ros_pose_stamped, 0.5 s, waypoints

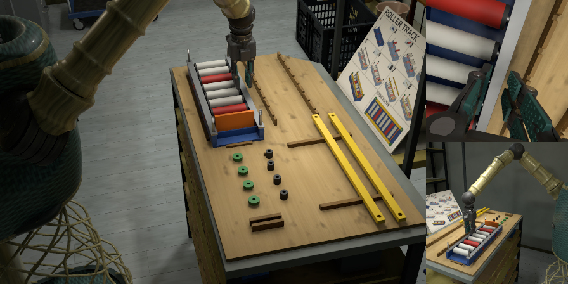R 750 20 85, 0 -1 -100, 96 -27 0, 27. Base. Camera 11 -1339 989, 33 73 -60, 89 -45 -5
pose: {position: {x: 0.7501, y: 0.0197, z: 0.0852}, orientation: {x: 0.796, y: 0.605, z: -0.002, w: 0.003}}
gripper: {position: 0.0266}
base: {forward: 0.0000, left: 0.0000, turn_left: 0.000}

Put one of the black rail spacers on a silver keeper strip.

pose: {position: {x: 0.7375, y: -0.0271, z: 0.1331}, orientation: {x: 0.745, y: 0.668, z: -0.001, w: 0.004}}
gripper: {position: 0.0317}
